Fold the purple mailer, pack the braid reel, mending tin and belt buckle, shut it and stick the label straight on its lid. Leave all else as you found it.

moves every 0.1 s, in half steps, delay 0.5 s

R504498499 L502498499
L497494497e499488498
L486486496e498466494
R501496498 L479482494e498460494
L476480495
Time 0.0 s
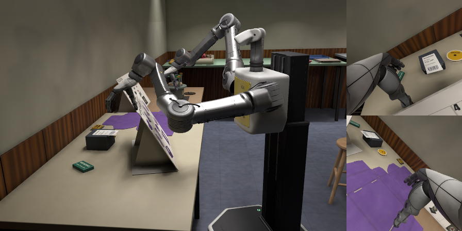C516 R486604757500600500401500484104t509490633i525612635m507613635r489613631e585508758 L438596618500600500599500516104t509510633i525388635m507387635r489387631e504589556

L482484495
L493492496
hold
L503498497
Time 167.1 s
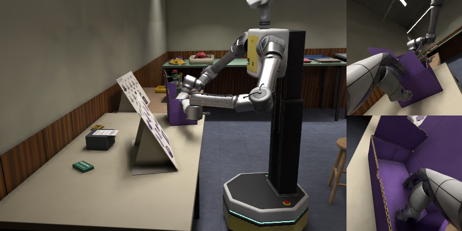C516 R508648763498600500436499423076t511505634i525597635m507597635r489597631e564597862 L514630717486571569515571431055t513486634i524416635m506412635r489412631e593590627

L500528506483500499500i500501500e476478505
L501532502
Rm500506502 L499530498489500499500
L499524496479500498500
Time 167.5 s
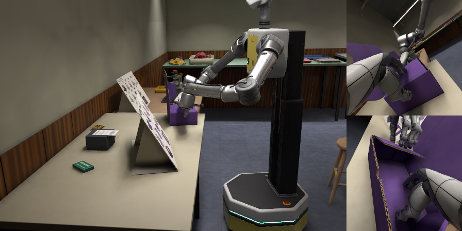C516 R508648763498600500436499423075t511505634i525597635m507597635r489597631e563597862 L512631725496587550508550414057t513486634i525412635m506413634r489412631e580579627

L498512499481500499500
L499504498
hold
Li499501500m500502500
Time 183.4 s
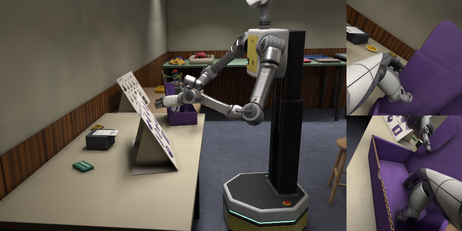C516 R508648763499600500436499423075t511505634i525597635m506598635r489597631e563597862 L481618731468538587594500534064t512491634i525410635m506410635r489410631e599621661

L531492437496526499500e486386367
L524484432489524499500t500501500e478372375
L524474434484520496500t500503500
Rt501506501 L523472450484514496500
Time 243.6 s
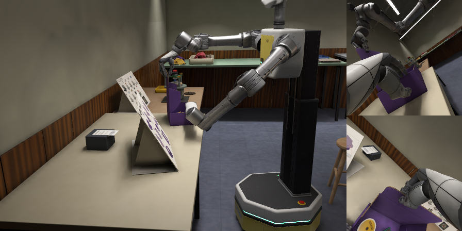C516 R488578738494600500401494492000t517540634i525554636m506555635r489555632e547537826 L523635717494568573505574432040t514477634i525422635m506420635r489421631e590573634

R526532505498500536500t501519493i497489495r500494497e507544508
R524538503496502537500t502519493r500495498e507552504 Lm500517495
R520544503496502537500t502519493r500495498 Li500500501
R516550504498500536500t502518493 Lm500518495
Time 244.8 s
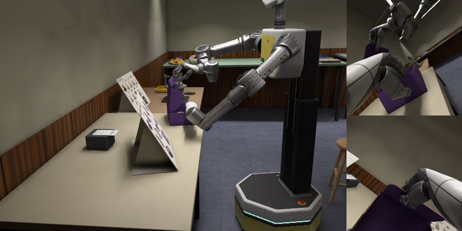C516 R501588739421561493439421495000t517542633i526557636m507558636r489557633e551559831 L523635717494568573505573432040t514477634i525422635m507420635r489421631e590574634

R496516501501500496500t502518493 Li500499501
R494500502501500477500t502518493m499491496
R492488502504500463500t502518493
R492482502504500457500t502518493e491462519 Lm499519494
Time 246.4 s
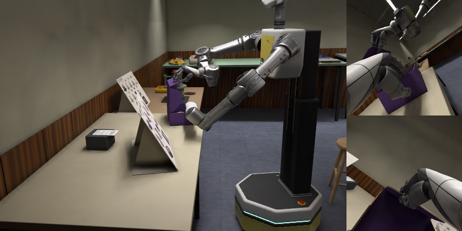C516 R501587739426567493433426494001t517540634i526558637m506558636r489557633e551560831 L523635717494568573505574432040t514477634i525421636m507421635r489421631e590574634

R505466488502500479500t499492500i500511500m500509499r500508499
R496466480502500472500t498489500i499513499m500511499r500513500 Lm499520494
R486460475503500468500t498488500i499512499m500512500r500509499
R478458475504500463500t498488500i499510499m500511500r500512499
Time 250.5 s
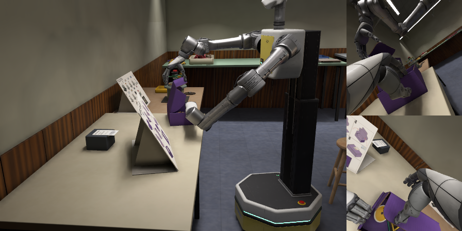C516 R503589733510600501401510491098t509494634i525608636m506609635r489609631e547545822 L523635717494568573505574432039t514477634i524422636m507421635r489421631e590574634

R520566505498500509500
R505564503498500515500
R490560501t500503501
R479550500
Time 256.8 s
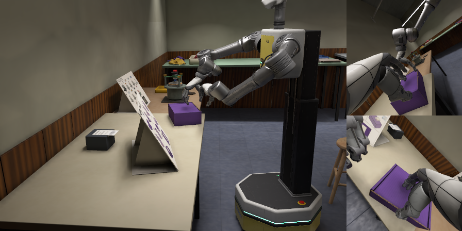C516 R526619751509600501404509472060t512512634i524589635m506588635r489591631e556562847 L547609709482580557525560424060t512487634i525412635m506411635r488411631e618548608

R465458587494462508500t500503500i500497500m500499500r500499500
R463460588494462508500t500498500i500501500m500501500e543430562 L502498501
R462462584494462508500e539426549 Le496500501
R466464577494466508500e531432535 Le496498501
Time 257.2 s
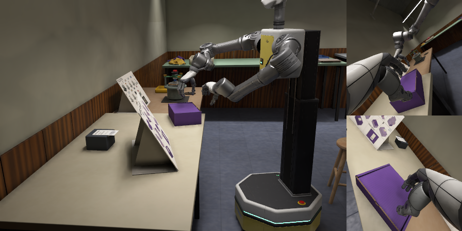C516 R517612768503600499415502447049t513518634i524584635m506584635r489585631e564552867 L548608709481581556526559423060t512487634i525412635m506411635r488411631e620547607

R472470562496474507500e524446524
R486480537497484505500
R496492514
hold
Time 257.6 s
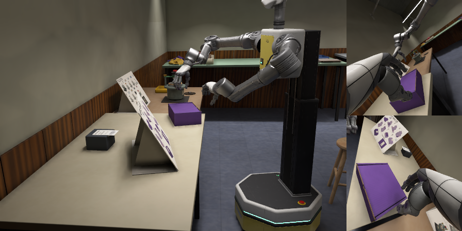C516 R509603787497600495435494424049t513518634i524583635m506584635r489584631e573538881 L549608709481581556526559423060t512487634i525412635m506411635r488411631e620547607

hold
hold
hold
hold
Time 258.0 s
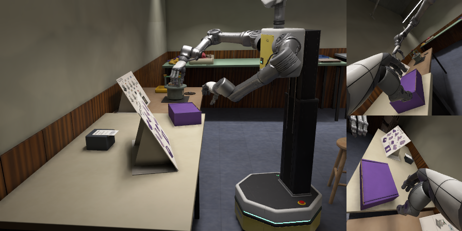C516 R506600794494600493443491418049t513518634i524583635m506584635r489584631e577531885 L549608709481581556526559423060t512487634i525412635m506411635r488411631e620547607

R504498499
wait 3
Rt500499500i500502500m500499500
Rt499493502i499509502m499490497r499494498
Rt497484502i495516502m499472478r499475487
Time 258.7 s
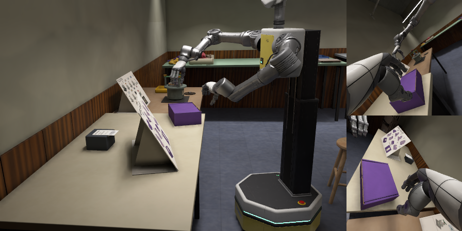C516 R506600793495600493443491418049t513518634i524584635m506584635r489584631e577531884 L549608709481581556526559423060t512487634i525412635m506411635r488411631e620547607

Rt496479500i494523499m500465457r500463465
Rt497479498i494519497m501477456r501467449
Ri496512497m501491469r502483458
Rm501499487
Rm500499493r500499493
Rr500501495
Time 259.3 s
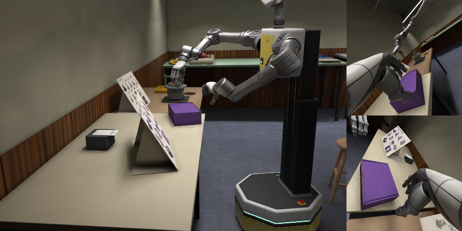C516 R506600793495600493443491418058t511503636i520600637m505556614r488559617e577531884 L549608709481581556526559423060t512487634i525412635m506411635r488411631e620547607

B500501500
B503505500
B507513500
B512522500
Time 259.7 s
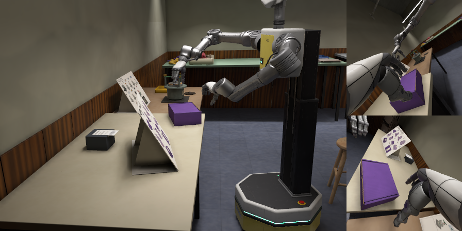C516 R506600793495600493443491418073t509490633i516612634m507547581r489542575e577531884 L549608709481581556526559423060t512487634i525412635m506411635r488411631e620547607

B516531499
B520538499
B523545499
B527551500
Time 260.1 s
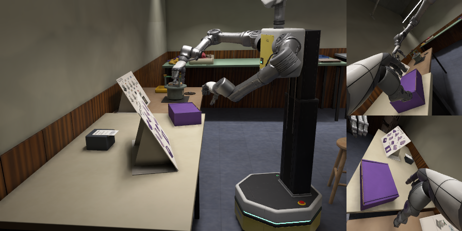C516 R505600792495600493443491418073t509490633i516612634m506547580r489543572e576531882 L548608708481581555526559423060t512487634i525412635m506411635r488411631e619547605

B530557499
B532560499
B533563499
B534565500
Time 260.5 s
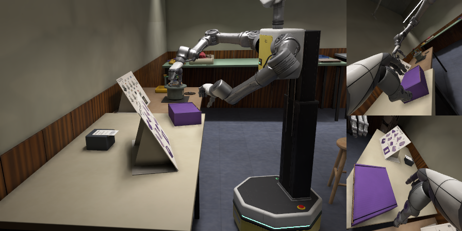C516 R498600776495600493443491418073t509490633i516612634m506547580r489543572e569531867 L541608692481581556526559423060t512487634i525412635m506411635r488411631e612547590

B534566499
B534565499
B533562499
B531559500
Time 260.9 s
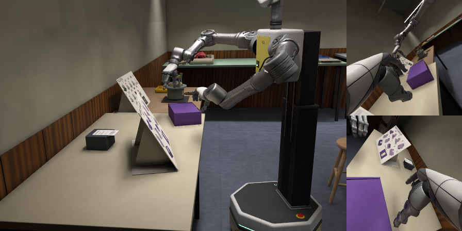C516 R488600751495600493443491418073t509490633i516612634m506547580r489543572e559531842 L530608667481581556526559423060t512487634i525412635m506411635r488411631e601547565

B529554499
B526549499
B523543499
B519536500
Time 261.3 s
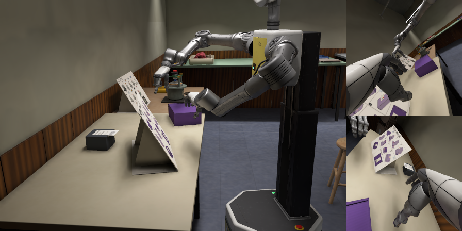C516 R475600721495600493443491419073t509490633i516612634m506547580r489543572e548531815 L517608636482581556525559423060t512487634i525412635m506411635r488411631e589547537

B515528500
B510520500
B505511500
hold
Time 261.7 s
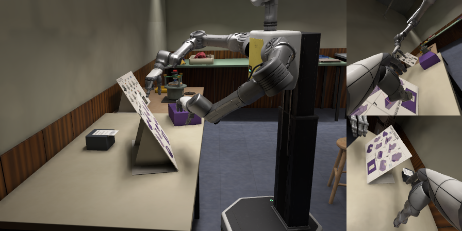C516 R467600703495600493442491419073t509490633i516612634m506547580r489543572e539531794 L509608618482581556525559423060t512487634i525412635m506411635r488411631e579547516

hold
hold
hold
hold
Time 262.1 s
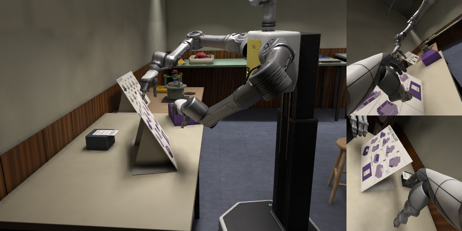C516 R463600694495600493442492419073t509490633i516612634m506547580r489543572e535531785 L505608609482581556525559423060t512487634i525412635m506411635r488411631e575547507

hold
hold
hold
hold
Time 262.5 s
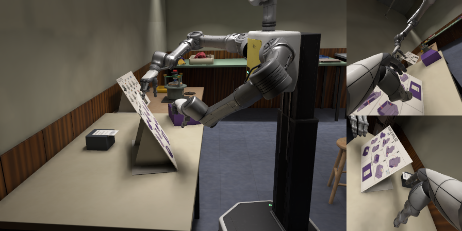C516 R463600694495600493442491419073t509490633i516612634m506547580r489543572e535531784 L505608609482581556525559423060t512487634i525412635m506411635r488411631e575547507

hold
hold
hold
hold
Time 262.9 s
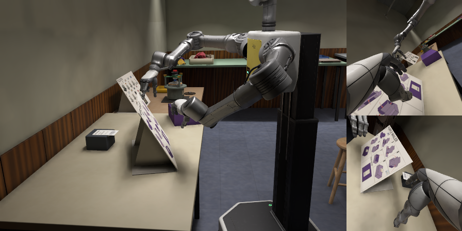C516 R463600694495600493442491419073t509490633i516612634m506547580r489543572e535531784 L505608609482581556525559423060t512487634i525412635m506411635r488411631e575547507

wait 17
R483510491492500507500t501504501i500495501
R460524478481500514500t501507501i500491501
R443538471474500518500t502510501i500489501
R436542467469500522500t502510500i500489500
R431544464468500524500t502510500i500490500
R431544464468500524500t502509500i500489500
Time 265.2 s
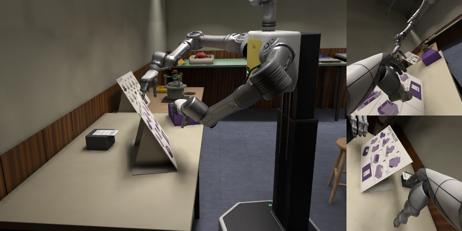C516 R462600693493599491443489419072t509491633i516611635m506547580r489543572e535532784 L505608609482581556525559423060t512487634i525412635m506411635r488411631e575547507

R431544464466500525500t502510500i500489500
R431546464466502525500t502510500i500489500
R429548463466502525500t502510500i500489500
R429548465468502524500t502510500i500489500
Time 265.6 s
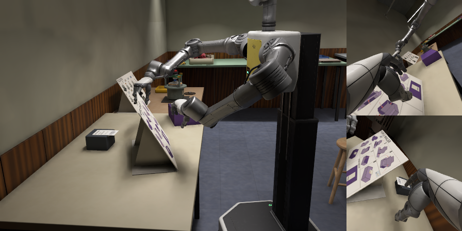C516 R446609685479593469447463424050t511505634i516595635m506547580r489543572e531547780 L505608609482581556525559423060t512487634i525412635m506411635r488411631e575547507

R436540467471502523500t502508500i500495500
R450534473477502519500t501507500i499495500
R472518483485502513500t500499500i500496500
Rt500510498i501484497m500500498r500500498
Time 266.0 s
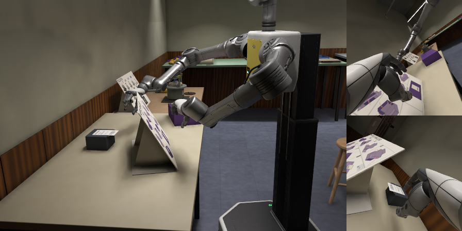C516 R433617677467581451453441434034t513515634i517583636m506547580r489543572e525558769 L505608609482581556525559423060t512487634i525412635m506411635r488411631e575547507

Rt500501500i500499500m500500501r500500499
Rt501503500m500500501r500500501
R503502497r500500501
R506514477492506507500
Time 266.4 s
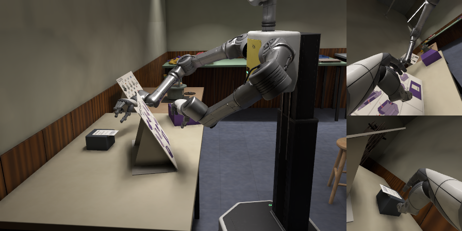C516 R422624671458567439461426445022t514523634i516576636m506547580r489543572e519567754 L505608609482581556525559423060t512487634i525412635m506411635r488411631e575547507

R510528455481512514500
R514540442475516520500
R512540440473516522500
R510532449480512516500
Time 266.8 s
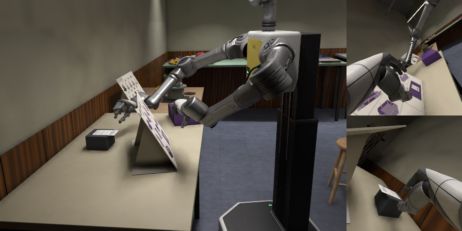C516 R422624671457567439462425446018t515526634i516574636m507547581r489543572e519568754 L505608609482581556525559423060t512487634i525412635m506411635r488411631e576547507

R505518459488508510500
R501506466
R499502467
R498498465
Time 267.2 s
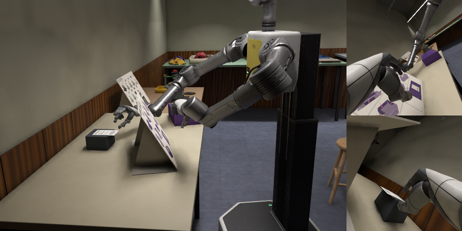C516 R423630660444551435467414461018t515526634i516574636m507547581r489543571e523585744 L505608609482581556525559423060t512487634i525412635m506411635r488411631e575547507

R497498470
R500498479
hold
hold
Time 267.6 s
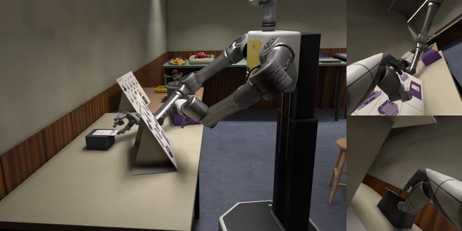C516 R423633652440545434469411467018t515526634i516574636m507547581r489543571e524591735 L505608609482581556525559423060t512487634i525412635m506411635r488411631e575547507

hold
hold
Rt500501501i500498500
Rt501504501i500494500
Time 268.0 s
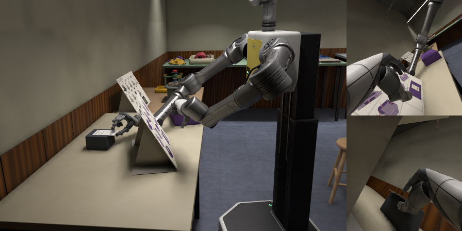C516 R422633647440545434469411466018t515526634i516574636m507547581r489543571e524592731 L505608609482581556525559423060t512487634i525412635m506411635r488411631e575547507

Rt501505500
Rt501506500i500494500
Rt501506500i500494500
Ri501494500
Rt501505500i501494500
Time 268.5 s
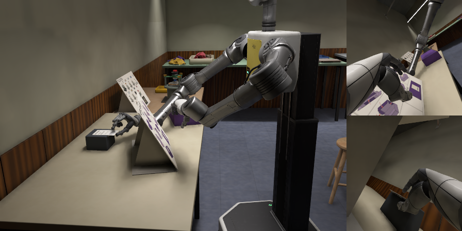C516 R422633648440546434469411466016t515527635i517573636m507547580r489543571e524592731 L505608609482581556525559423060t512487634i525412635m506411635r488411631e575547507

Rt501505500i501494500
Rt501505500i500494500
Rt501505500i500494500
Rt501505500i500495499
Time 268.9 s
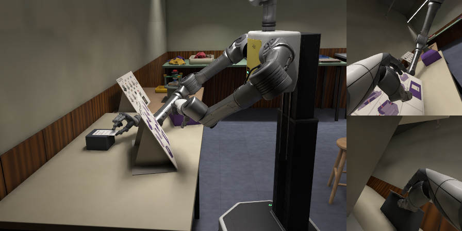C516 R422633648440545434469411466005t516534635i517565636m507547580r489543571e524592731 L505608609482581556525559423060t512487634i525412635m506411635r488411631e575547507

Rt501505500i500498500
Rt500502499i500497499
Rt500505498i501492497m500500499r500500499
Rt501509496i503486495m500500496r500500497
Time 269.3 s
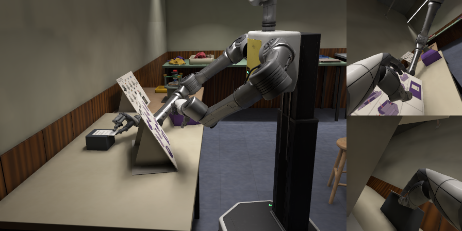C516 R422633648440545434469411466000t517540635i517559636m507547580r489543571e524592731 L505608609482581556525559423060t512487634i525412635m506411635r488411631e575547507

Rt501512495i503484494
Rt501511496m500500496r500500497
Rt501510496m500500497r500500497
Rt501510497m500500497r500500497
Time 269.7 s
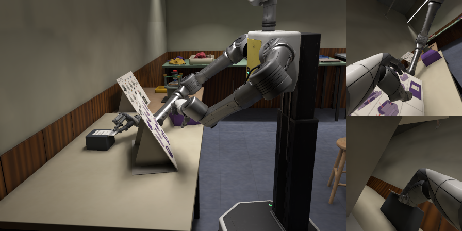C516 R422633648440545434469411467000t517543634i518557636m507547580r489544571e524592731 L505608609482581556525559423060t512487634i525412635m506411635r488411631e575547507

Rt501510497m500500497r500500497
Rt501510497m500500497r500501497
R503498503t501510497m500500497r500501497
R499486502t501510496m500500497r500501497
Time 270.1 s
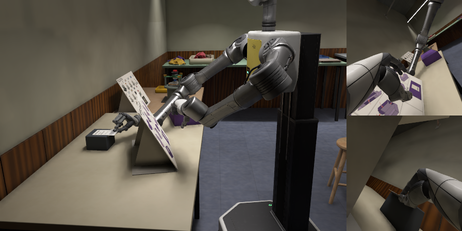C516 R422633647440545434469411467000t518544634i519557636m507547575r489544567e524591731 L505608609482581556525559423060t512487634i525412635m506411635r488411631e575547507

R491474505t501510496m500500497r500501497
R485464506e486478502
R481460508t501509497m500501498r500501499e484474503
R479454508e484474503
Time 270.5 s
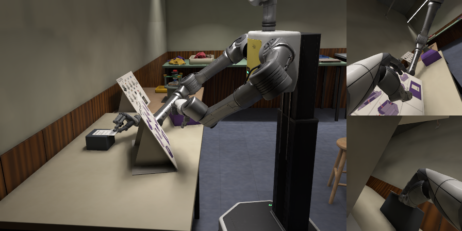C516 R422632648440545434469411466000t518544634i519557636m507547571r489545563e524591731 L505608609482581556525559423060t512487634i525412635m506411635r488411631e575547507

R475452507e483474499
R474452505t501510496r500501499e481474493
R474450505e482474495
R478448511e485472500
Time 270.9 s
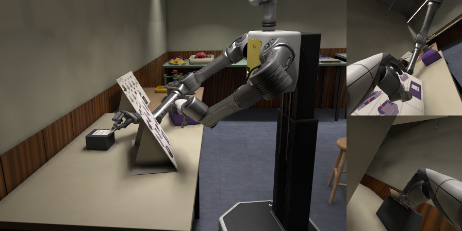C516 R420627648440546434469411466000t518544634i519556636m507547569r489545561e522588733 L505608609482581556525559423060t512487634i525412635m506411635r488411631e575547507

R482448516e485472506
R488448529e491470519
R492448542e496470535
R500452558e502472549
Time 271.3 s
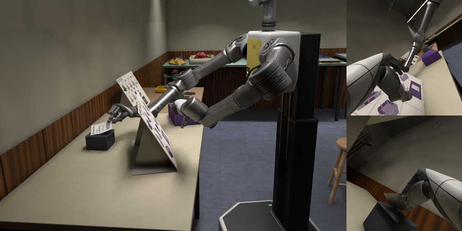C516 R414618649440546434469411466000t517544634i519555635m507548568r489547560e519583734 L505608609482581556525559423060t512487634i525412635m506411635r488411631e575547507

R512460567e509476560
R522468581e519478572
R530474589e525478578
R532480587e527478571
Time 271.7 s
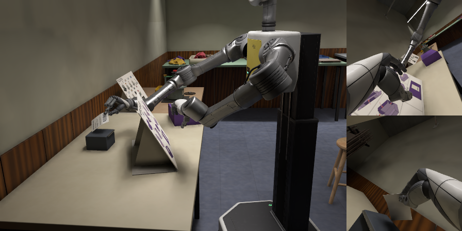C516 R410606655440546434469411466000t517544633i519555635m507548568r489547560e517577739 L505608609482581556525559423060t512487634i525412635m506411635r488411631e575547507

R527484569e522480552
R516490539e509488524
R506496515e502492506
hold
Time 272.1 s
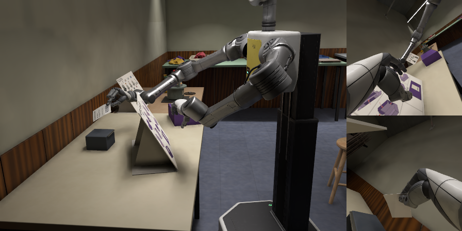C516 R413601670440546435469411466000t517544633i519555635m507548568r489547560e521573755 L505608609482581556525559423060t512487634i525412635m506411635r488411631e576547507

hold
hold
B495495497
B487487490
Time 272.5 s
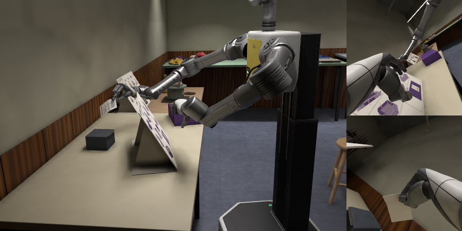C516 R417599679440546434469411467000t517544633i519555635m507548568r489547560e525570763 L505608609482581556525559423060t512487634i525412635m506411635r488411631e575547507

B478477483
B470468477
B463461472
B457456468
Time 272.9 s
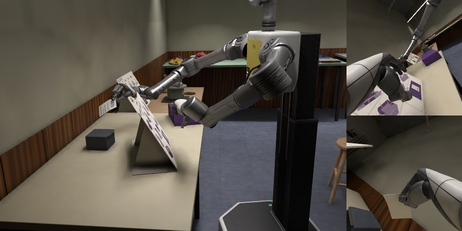C516 R417599680440546434469411466000t517544633i519555635m507548568r489547560e525570764 L505608610482581556525559423060t512487634i525412635m506411635r488411631e576547508

B454453466
R503498497 B453452465
B454453465
B457456467
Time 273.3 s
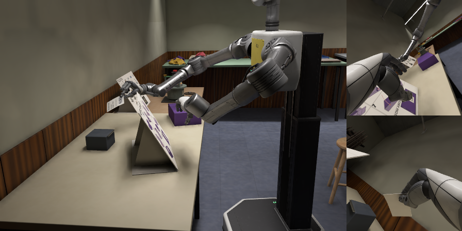C516 R429599706436546438467411468000t517544633i519555635m507548568r489547560e543570783 L513608630485581557520559422060t512487634i525412635m506411635r488411631e577547524

B463461472
B470469477
B479478483
B488488491
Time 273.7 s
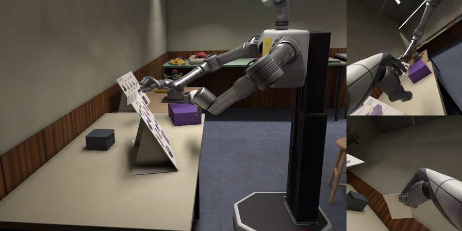C516 R456599750430545445464411472000t517544633i519555635m507548568r489547560e573570810 L531608666492581558512559420060t512487634i525412635m506411635r488411631e582547549

hold
hold
hold
hold
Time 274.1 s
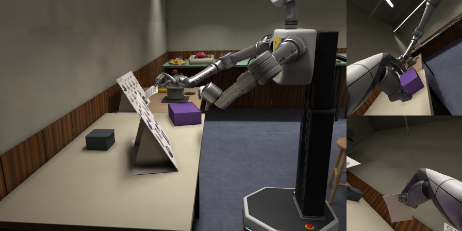C516 R473599772426545450463411475000t517544633i519555635m507548568r489547560e595570827 L543608684495581558507559419060t512487634i525412635m506411635r488411631e587547567

hold
Rt503511497i501488495
hold
hold
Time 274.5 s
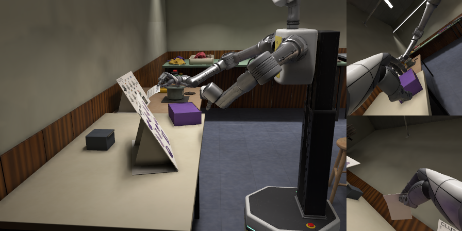C516 R472599772426546450462411474000t517544633i519555635m507548568r489547560e597570828 L542609684495581559507559420060t512487634i525412635m506411635r488411631e587547568

hold
hold
R524502497489500499500 L495498518493492496500
R548506492478498496500 L484498536483484492500
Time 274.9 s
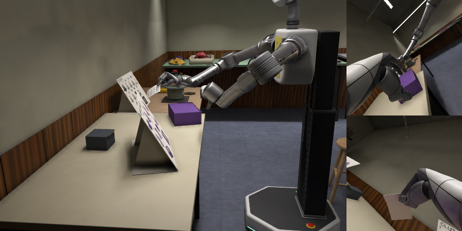C516 R473599772426545450462411475000t517544634i518555635m507548568r489547560e597570829 L543608684495581559507559419060t512487634i525412635m506411635r488411631e587547568

R564514492471498492500 L477498549478478490500
R570514490468496491500 L473498552476476490500
R571514487466496491500e542530517 L473498552474476491500
R571512487465498494500e542528515 L473498552474476491500
